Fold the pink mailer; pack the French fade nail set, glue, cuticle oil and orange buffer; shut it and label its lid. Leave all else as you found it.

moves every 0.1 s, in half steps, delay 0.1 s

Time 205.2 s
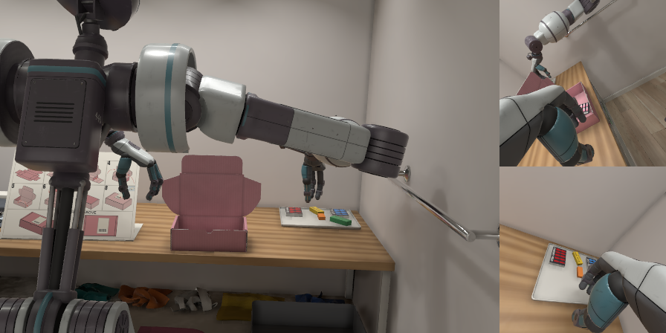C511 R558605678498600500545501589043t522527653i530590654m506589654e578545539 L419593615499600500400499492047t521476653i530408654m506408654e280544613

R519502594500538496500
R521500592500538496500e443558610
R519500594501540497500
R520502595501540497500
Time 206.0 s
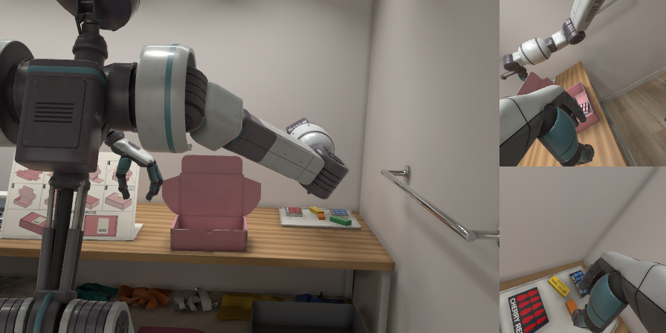C511 R569607717498600500586502551043t522527653i530590654m506589654e552567585 L419593615499600500400499492047t521476653i530408654m506408654e280544613

R512538582500532496500e412478605
R506530560501524497500e431474579
R502514529501512497500
hold
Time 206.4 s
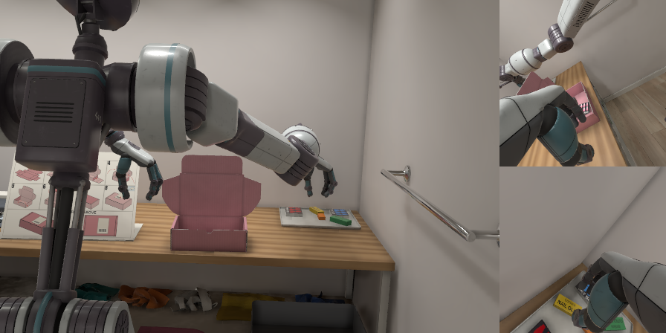C511 R572614732499600500595502532043t522527653i530590654m506589654e534563607 L419594615499600500400499492047t521476653i530408654m506408654e280544613

hold
hold
hold
hold
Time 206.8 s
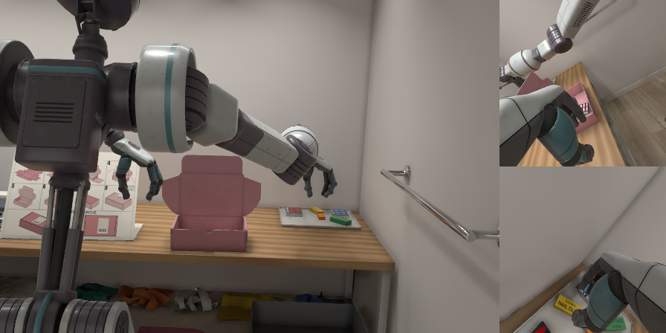C511 R572614732500600500595500532043t522527653i530590654m506589654e533563608 L419593615499600500400499492047t521476653i530408654m506408654e280544613

R497500502
R497500502
hold
hold
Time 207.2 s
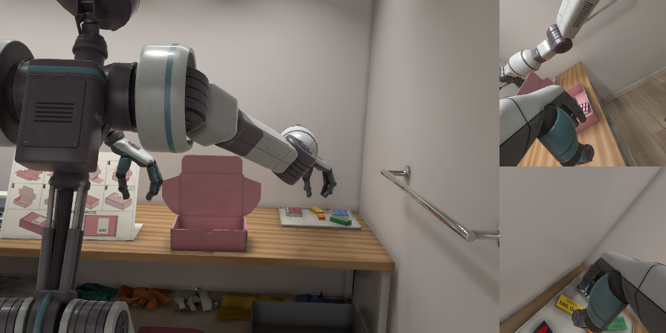C511 R571614733500600500595500532043t522527653i530590654m506589654e533563608 L419593615499600500400499492047t521476653i530408654m506408654e280544613

R504528507500498500500
R506556510
R505568509500498500500
R501556506
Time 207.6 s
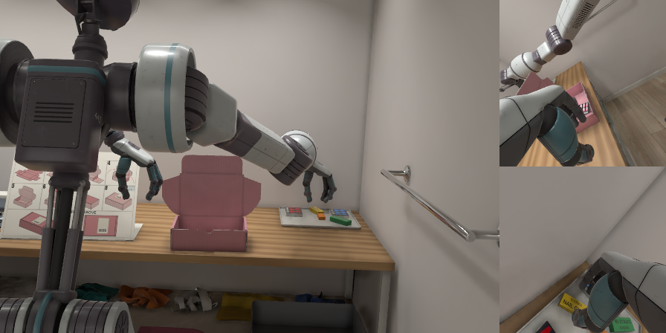C511 R572622734499600499594501533043t522527653i530590654m506589654e530564610 L419594615499600500400499492047t521476653i530408654m506408654e280544613

R500532500
R501510497
R502500499
hold
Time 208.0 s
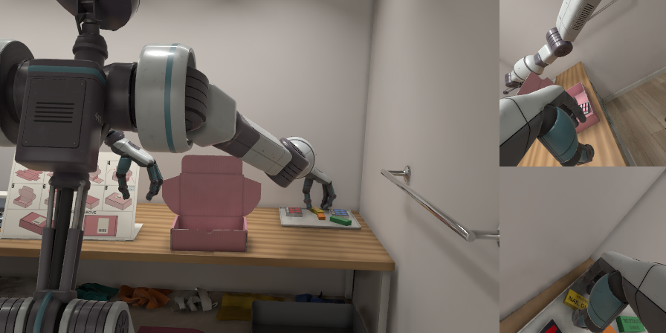C511 R572627734500600500594500533043t522527653i530590654m506589654e528565610 L419593615499600500400499492047t521476653i530408654m506408654e280544613

hold
hold
hold
R501500497
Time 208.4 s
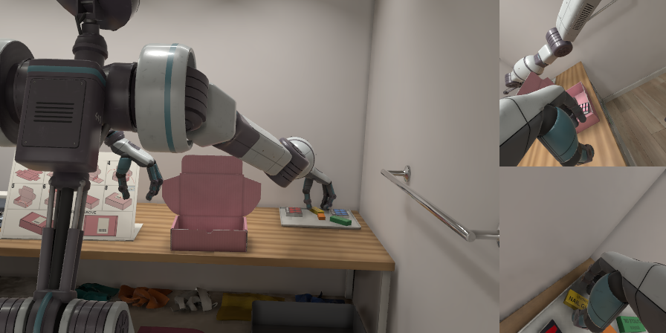C511 R572627734500600500594500533043t522527653i530590654m506589654e528565611 L419594615499600500400499492047t521476653i530408654m506408654e280544613

R503498498
hold
hold
hold
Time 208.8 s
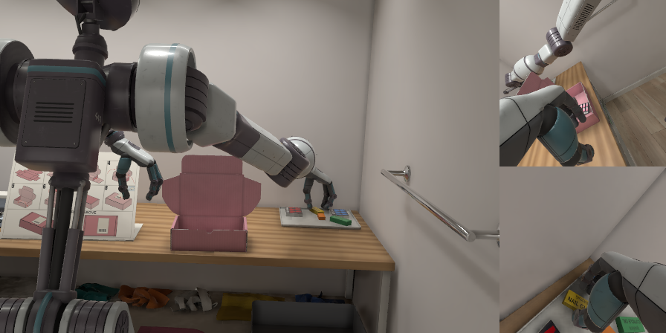C511 R572627734500600500594500533043t522527653i530590654m506589654e528565610 L419594615499600500400499492047t521476653i530408654m506408654e280544613

R499502498
R499508498
R500512500
R500512500
R500512500
